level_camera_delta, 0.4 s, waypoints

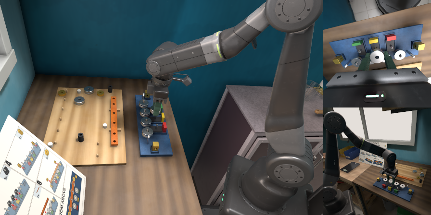R 75 571 663, 0 100 -1, 5 -1 -100, 38. Base. Camera 1509, 11 64 76, 99 -17 0

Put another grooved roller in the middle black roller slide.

R506506505501499499462 B500500500
